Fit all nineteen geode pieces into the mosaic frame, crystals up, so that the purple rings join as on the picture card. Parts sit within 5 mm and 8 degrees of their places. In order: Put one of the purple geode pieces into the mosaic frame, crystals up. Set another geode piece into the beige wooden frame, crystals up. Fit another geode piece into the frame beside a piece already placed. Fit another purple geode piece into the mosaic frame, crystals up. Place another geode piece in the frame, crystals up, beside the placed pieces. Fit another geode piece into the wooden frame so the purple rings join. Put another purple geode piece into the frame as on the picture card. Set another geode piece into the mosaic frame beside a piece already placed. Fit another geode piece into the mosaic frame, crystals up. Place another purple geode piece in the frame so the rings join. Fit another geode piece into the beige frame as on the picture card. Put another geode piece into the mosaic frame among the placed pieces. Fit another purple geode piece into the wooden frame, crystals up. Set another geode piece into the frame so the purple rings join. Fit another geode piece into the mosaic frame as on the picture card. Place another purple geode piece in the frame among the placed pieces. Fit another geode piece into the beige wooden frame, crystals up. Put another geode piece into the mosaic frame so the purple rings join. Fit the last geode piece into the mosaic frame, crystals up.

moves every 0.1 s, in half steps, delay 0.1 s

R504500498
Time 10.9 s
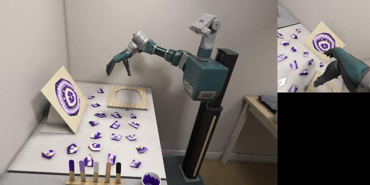C528 R482605501499600500401499483096t515488623i521606624m504606625r487607622l472604602e513580583

B502503504
B506511513
R500498496 B512523526
B517536538
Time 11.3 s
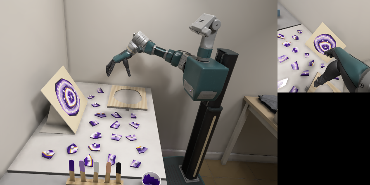C528 R482604493499600500402499480096t515488623i521606624m504606625r487607622l472604602e509580575

B522546549
B525553557
B527557563
B527560565
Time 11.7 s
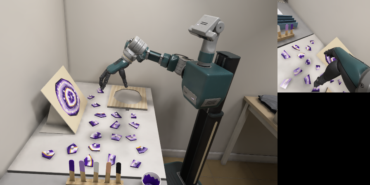C528 R481605448500600500407500465096t515488623i521606624m504606625r487607622l472604602e495580535

B527559565
B526556561
B523550556
B520543547
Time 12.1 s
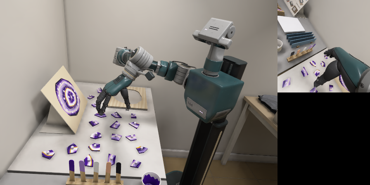C528 R488605400499600500414500448096t515488623i521606624m504606625r487607622l472604602e487580489

B516533537
B511522524
B505510511
hold
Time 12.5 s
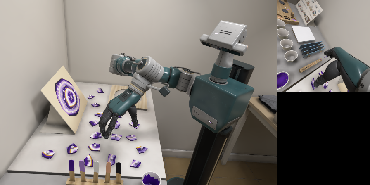C528 R495605379499600501419500442096t515488623i521606624m504606625r487607622l472604602e486580469

hold
hold
hold
hold
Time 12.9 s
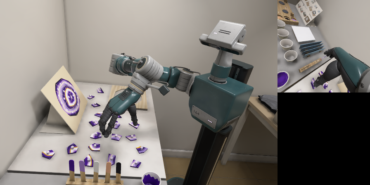C528 R494605381499600500419500442096t515488623i521606624m504606625r487607622l472604602e486580468

hold
hold
hold
hold
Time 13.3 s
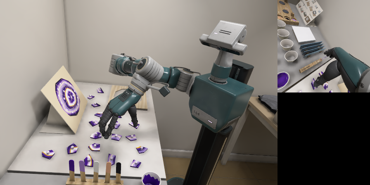C528 R495605380499600500419500442096t515488623i521606624m504606625r487607622l472604602e486580468

Ri499500500m500496500
Ri497500500m500476497r500484501l500495502
Ri496500500m501449480r500456492l502471507
Ri495500500m502445456r502438465l506442491
Rm502465456r503451448l507441464
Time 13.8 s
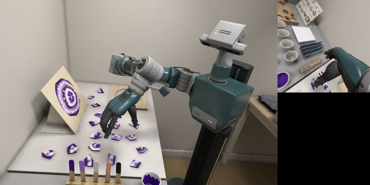C528 R495605380499600500419500442084t515488623i518605624m505567615r487576619l473586608e486580468

Rm501487472r503477457l505466455
Rr501496479l501493467
Rm500499495l500501486
Rr500501496l501500495
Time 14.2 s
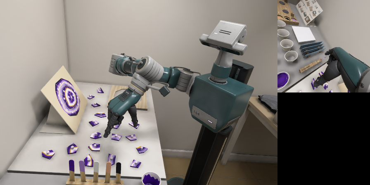C528 R495605380499600500419500442072t515488623i515605624m506544578r490539570l478539563e486580468

Rl500499497
Rr500500498
Rr500500499l500500499
hold
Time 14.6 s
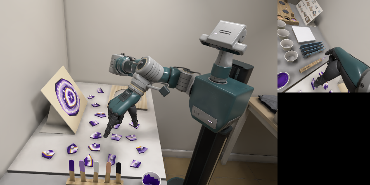C528 R495605380499600500419500442072t515488623i515605624m506544574r490540567l479539559e486580468

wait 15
Ri500498501
R501500506500502500500t500506502i500488502
R497500515500506500500t500511501i500483501
R490500538500514500500t500511501
R482502562500522500500t500511500i500490500
R474506585500530500500t500511500i500489500
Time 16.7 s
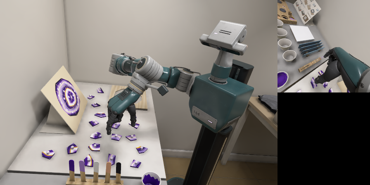C528 R493605385500600500415500448053t515499625i515588625m506544574r490540567l479539559e486581474

R467512600502536501500t500512500i500487500
R464514608502540501500t500512500i500488500e513496594
R463518609502540501500t500510500i500488500e522488600
R465520610500540500500t500510500i500488500
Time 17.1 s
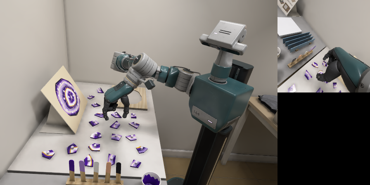C528 R485608407499600500404499472032t515512625i515574625m506544574r490540567l479539559e488581493

R466524609500540500500t500509500i500495500
R464528608502540501500t500510500i500495500
R464530608502540501500i500499500
R463532609502540501500t500510498i501487497m500500499r500500498l500500499
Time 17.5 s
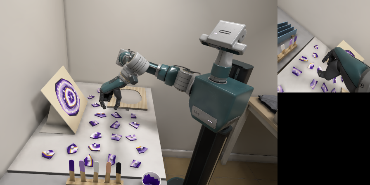C528 R477613430499600500400499500017t515524625i515566626m506544574r490540567l479539559e494586511

R465536610502538501500t500502500i500498500m500499500r500500499l500500501
R465538610502538501500t500504499i500497499l500500501
R465540610500540500500t501517495i502487495m500500498r500500498l500500499
R463542609501540498500t500501500i500503500m500501500r500500501l501500500
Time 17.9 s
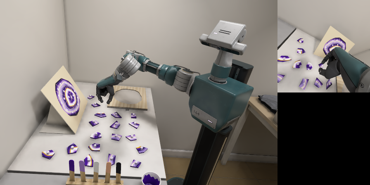C528 R469621453499600500404499528008t515529624i516560624m506543574r490540565l479539560e504591527

R464544608502540501500t500504499i500498499m500500499r499500500l500500499
R464548608502540501500t499492503i498511504m500500501r500500501l500500501
R466550609502540501500i499506502r500500501
R465550610502540501500m500500501
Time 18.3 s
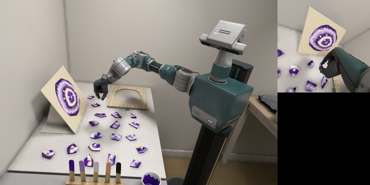C528 R461631476500600500416500555004t515533624i516560625m506544574r490540565l479539559e515594538

R465552610502540501500
R463556609500540500500t500499500
R464558608499540502500
R466558609501538503500
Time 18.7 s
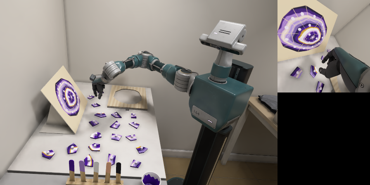C528 R452643499501600500435500576009t515530624i515563625m506544574r490540566l479539560e522594544

R467560607502538501500
R470560595502534501500
R474560578502530501500
R484554551502520501500
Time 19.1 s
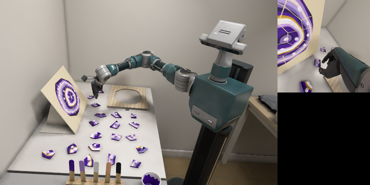C528 R445656521500600500457500590009t515530624i515563625m506544574r490540566l479539560e522594544

R492546528499510502500
R498534511499504502500
R501522503
R503510499
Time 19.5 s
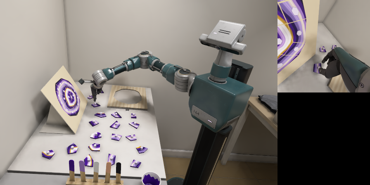C528 R443664526500600500464500593009t515530624i515563625m506544574r490540566l479539560e521594543

hold
hold
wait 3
R504496498
hold
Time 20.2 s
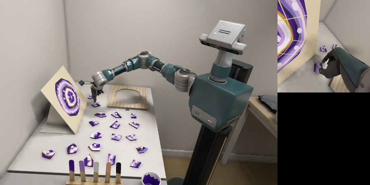C528 R443666526500600500464500593009t515530624i515563625m506544574r490540566l479539560e521594543

R504498498
hold
hold
R509510501
R512524503t500503500i500498500
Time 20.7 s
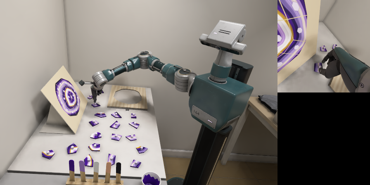C528 R443666526500600500464500593009t515530624i515563625m506544574r490540566l479539560e521594543

R512530503t500506500i500495500
R506528502
R503518499t500505500i500495500
R501510498t500501500
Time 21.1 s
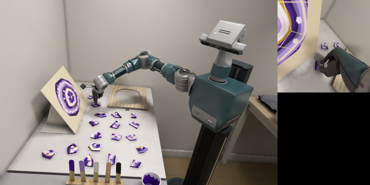C528 R444672527500600500464500593003t515534625i516560626m506544574r490540566l479539560e521595543

Rt501505498i501495498m500500499r500500499l500500499
Rt501509497i502491497m500500497r500500497l501500497
R503500499t501513495i502488495
R503500499m500500497r500500497
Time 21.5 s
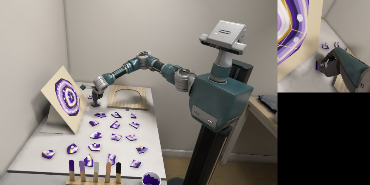C528 R444673527500600500464500593001t515535624i516558625m506544572r490540564l479539558e520595542

R503496499t501512496m500500497r500500497l501500497
R503478499m500500497r500500497
R504456500m500500497r500500497
R511436502500504500500m500500497r500500497l500500498
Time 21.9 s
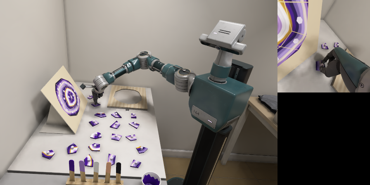C528 R444669527500600500464500593001t515535624i516558625m506544569r490540561l479539555e521594543

R522430507500508500500
R546450518500516500500m500500497r500501497l500501498
R573476530500528500500
R599490542500538500500i502489497m500500497l500501499
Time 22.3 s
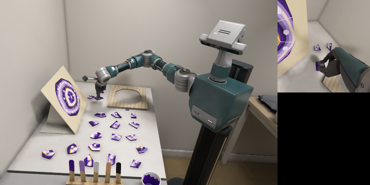C528 R453659530500600500476500597001t515535624i516558625m506544566r491540558l479540553e528591547

R618496550500544500500e569488533
R625498554501548498500m500501498r499501499l500501499e579486532
R627500553500548500500e581486526
R627500553501548498500
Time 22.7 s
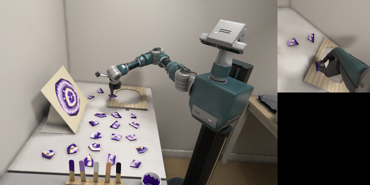C528 R478659541499600500509500600001t515535624i516558626m506545563r490541557l479541552e545588554

R627498553500548500500r500502499l500501499
R626498555501548498500
R623500553501548498500
R613506546499544497500e575466498
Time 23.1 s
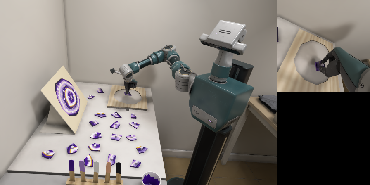C528 R504659553500600501542499591002t515535624i516558626m506545563r490543556l478542551e565583557

R597512538500538500500
R566522526500526500500
R538532515500514500500
R515532507501506498500
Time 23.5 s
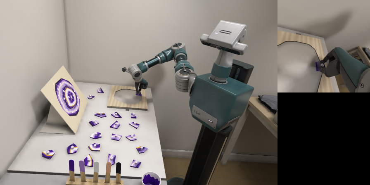C528 R519663559499600500559500580002t515535624i516558626m506545563r490543556l478542551e575579557

R504524500t503512497i501489496
R499512497
R499504497
hold
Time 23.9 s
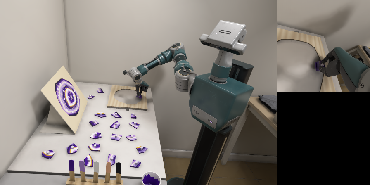C528 R520667559500600501560499580002t515535624i516558625m506545563r490543556l478542551e573580557

hold
hold
hold
R498498496
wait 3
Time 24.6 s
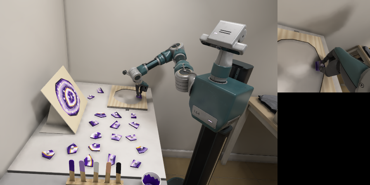C528 R519667559500600501560499580002t515535624i516558625m506545563r490543556l478542551e573580557

R499500497500504500500
R498504496500508500500
R498506496499510502500
R499506494499512502500
R500506496500510500500
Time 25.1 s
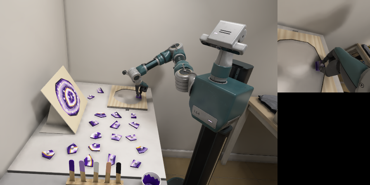C528 R519668559500600500564500576002t515535624i516558625m506545563r490543556l478542551e572581557

R500508496
R501510498
R501508498e499510502
R504508498
